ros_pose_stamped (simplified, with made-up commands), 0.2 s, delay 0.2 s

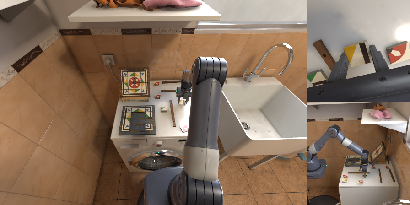R 597 -128 40, 0 0 -100, -16 -99 0, 44. Base. Camera 20 144 711, 66 -7 -75, -11 -99 0
pose: {position: {x: 0.5968, y: -0.1275, z: 0.0400}, orientation: {x: -0.997, y: 0.078, z: 0.001, w: 0.002}}
gripper: {position: 0.0440}
base: {forward: 0.0000, left: 0.0000, turn_left: 0.000}

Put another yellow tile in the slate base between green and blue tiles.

pose: {position: {x: 0.5553, y: -0.0414, z: 0.0607}, orientation: {x: -0.998, y: 0.063, z: 0.001, w: 0.000}}
gripper: {position: 0.0392}
base: {forward: 0.0000, left: 0.0001, turn_left: 0.000}
